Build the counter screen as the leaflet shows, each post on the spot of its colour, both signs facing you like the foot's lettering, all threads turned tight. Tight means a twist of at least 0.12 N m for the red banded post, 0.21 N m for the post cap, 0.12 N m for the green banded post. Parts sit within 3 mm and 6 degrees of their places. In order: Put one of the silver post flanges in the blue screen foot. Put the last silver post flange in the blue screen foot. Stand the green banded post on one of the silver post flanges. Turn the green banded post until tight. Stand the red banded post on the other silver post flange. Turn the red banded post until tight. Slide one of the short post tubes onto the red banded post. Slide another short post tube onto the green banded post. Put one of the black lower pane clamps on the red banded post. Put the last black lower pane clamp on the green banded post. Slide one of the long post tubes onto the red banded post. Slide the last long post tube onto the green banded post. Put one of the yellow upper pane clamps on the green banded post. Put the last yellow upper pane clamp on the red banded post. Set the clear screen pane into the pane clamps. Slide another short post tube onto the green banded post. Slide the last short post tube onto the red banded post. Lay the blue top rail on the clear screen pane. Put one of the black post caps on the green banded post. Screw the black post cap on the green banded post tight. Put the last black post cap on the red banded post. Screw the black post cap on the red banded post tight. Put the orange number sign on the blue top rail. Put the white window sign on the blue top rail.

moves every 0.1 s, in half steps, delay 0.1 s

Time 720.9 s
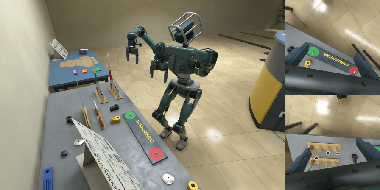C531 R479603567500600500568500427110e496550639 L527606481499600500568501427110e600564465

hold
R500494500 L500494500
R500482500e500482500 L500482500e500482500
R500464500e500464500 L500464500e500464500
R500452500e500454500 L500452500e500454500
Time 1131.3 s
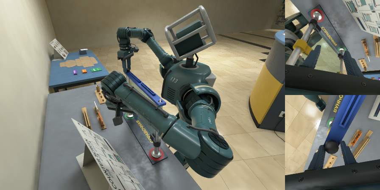C531 R476584467501600500456500410038e506542535 L485596370512591541404500528056e536571307

R500500500500500500496
hold
R499500498500500500496
hold
R499500498500506500496
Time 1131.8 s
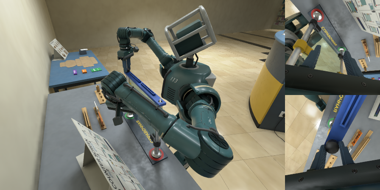C531 R476584467501600500456501410031e507542535 L485596370512591541404500528056e536571307

R502500499500536500500
R502500499500570500500
R503500497502588499500e520478495
R501500497502592499500
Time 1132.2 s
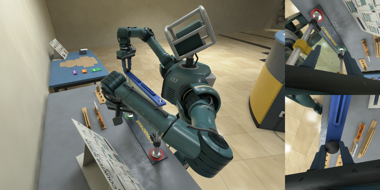C531 R476584467501600500430500429032e508541535 L485596370512591541404500528056e536571307

R501500497502592499500
R502500499503590501500e523476492
R503500497502590499500
R503500497502584499500
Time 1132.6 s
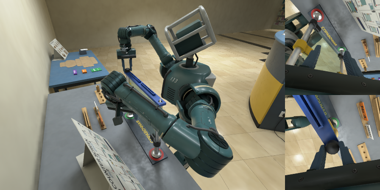C531 R476584467500600500401500487032e512537533 L485596370512591541404500528056e536571307

R502498499502556499500
hold
hold
R503500501500502500506
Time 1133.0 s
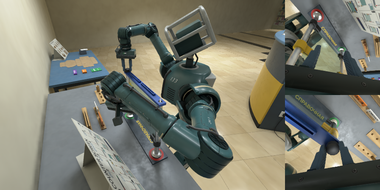C531 R476584467500600500402500519031e515534532 L485596370512591541404500527056e536571307

hold
hold
R503500501500500500525 L465488472500486500500
R503494501 L429476445500474500500
R501472502e510488493 L412476428502466499500
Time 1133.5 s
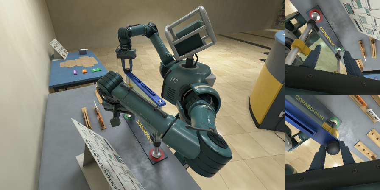C531 R477584467500600500402500519039e515534532 L480594366509590542402500521056e536571307

R498448501 L413482425502464499497
R500438500 L418490421500462500500
R500440500 L422498419499462503500e483492510
R500462500 L428508419501462502500e486494508
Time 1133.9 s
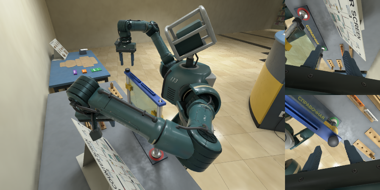C531 R477573467500600500402500519056e517531530 L462590350499590544400501495053e531569310

L435514420501460502500e487498506
L442526421500460500500
L448534420501460502500
L457544419501460502500
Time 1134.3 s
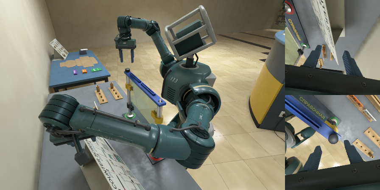C531 R477570467500600500402500519056e517530529 L449594334486589543406501467053e528569311

L465552419499460503500
L473562420498462501500
L479570420500462500500
L487578423501462502500e518524487
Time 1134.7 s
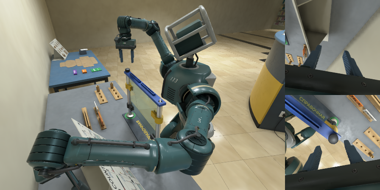C531 R477570467500600500402500519056e517530529 L442606317474589537419500442053e528573310

L495584426501462502500e526524486
L501586429501464502500
L506590431501466502500
L512592435501468502500
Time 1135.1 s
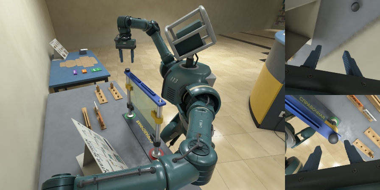C531 R477570467500600500402500519056e517530529 L440624301464588530437500422053e531579307

L517594440500468500500
L521594444498470501500
L524596445499472503500
L526596446501472502500e516522493
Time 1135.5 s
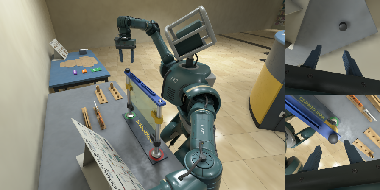C531 R477570467500600500402500519056e517530529 L444644288457588521456500410053e536586305

L527590453500476500500
L517554470498486501500
L507520490
L500500500500498500500
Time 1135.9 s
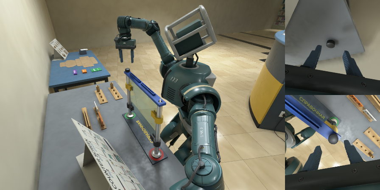C531 R477570467500600500402500519056e517530529 L448659280454588515469500405053e538591304

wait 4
L498498501
hold
L498500501
hold
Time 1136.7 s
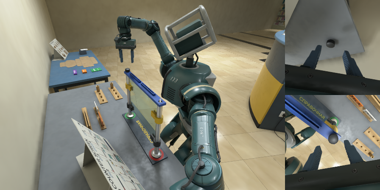C531 R477570467500600500402500519056e517530529 L448659280454588514470500405053e538591304

hold
hold
L475520512
L450540520
L446556522
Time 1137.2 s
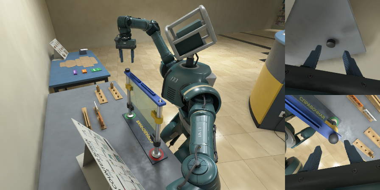C531 R477570467500600500402500519056e517530529 L445662282454588515470500405053e536592305

L460560514
L473550508
L480538505
L488520503
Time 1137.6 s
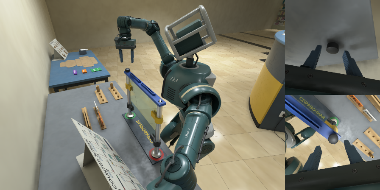C531 R477570467500600500402500519056e517530529 L437673285455588515470500405053e524599311

hold
hold
hold
hold
L500500500500500500460
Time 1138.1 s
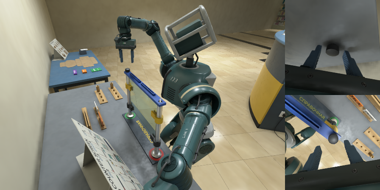C531 R477570467500600500402500519056e517530529 L436675285454588515470500405053e522601313

L500500500500500500460
L500500500500500500460
L500500500500500500460
hold
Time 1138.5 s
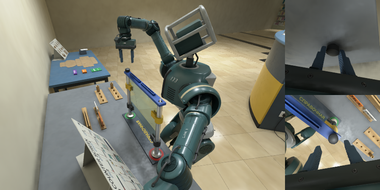C531 R477570467500600500402500519056e517530529 L436675285454588515470500405031e522601313

hold
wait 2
L500476500
L500452500
L500440500e516464486
